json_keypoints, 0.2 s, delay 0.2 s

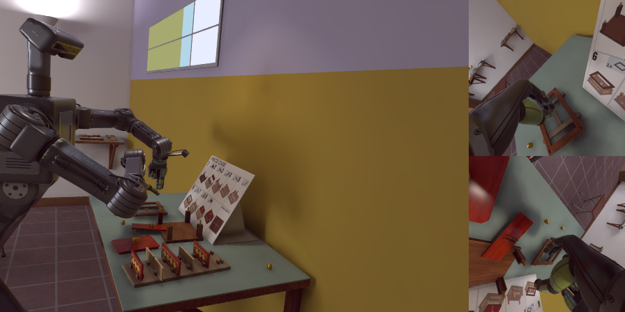R 364 200 127, 67 51 -54, -74 37 -56, 61, tips 15 9 124, 24 85 125, 6 85 125, -10 40 66, -21 39 60. L 406 371 129, -1 1 -100, 8 -100 -1, 0, tips 15 -41 124, 23 -50 125, 7 -50 125, -10 -41 61, -21 -40 55. Base. Camera 389 -1193 535, 21 97 -15, 98 -20 10
{"right": {"points": [283.4, 139.2, 192.5, 393.8, 184.7, 150.1, 333.9, 214.9, 104.3], "thumb": [15.0, 8.9, 124.4], "index": [23.8, 84.7, 125.5], "middle": [6.0, 85.4, 125.3], "ring": [-9.5, 40.1, 66.4], "little": [-21.5, 39.2, 59.9]}, "left": {"points": [407.1, 370.4, 249.1, 406.4, 361.3, 129.0, 404.9, 381.3, 129.2], "thumb": [14.9, -40.9, 124.2], "index": [23.4, -50.0, 125.2], "middle": [6.6, -50.1, 125.1], "ring": [-9.8, -40.9, 60.7], "little": [-21.1, -39.8, 55.0]}, "base": [0.0, 0.0, 0.000]}

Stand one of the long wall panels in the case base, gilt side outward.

{"right": {"points": [298.1, 151.5, 203.4, 399.8, 161.5, 128.3, 341.3, 211.1, 100.1], "thumb": [15.0, 9.0, 124.4], "index": [24.1, 84.4, 125.5], "middle": [6.1, 85.5, 125.3], "ring": [-9.6, 40.4, 66.2], "little": [-21.3, 39.3, 60.0]}, "left": {"points": [407.1, 370.6, 249.0, 406.4, 361.5, 128.9, 404.8, 381.5, 129.1], "thumb": [15.1, -44.4, 123.1], "index": [23.2, -47.7, 124.6], "middle": [6.4, -48.2, 124.2], "ring": [-9.9, -41.1, 60.4], "little": [-20.7, -39.9, 55.1]}, "base": [0.0, 0.1, 0.000]}
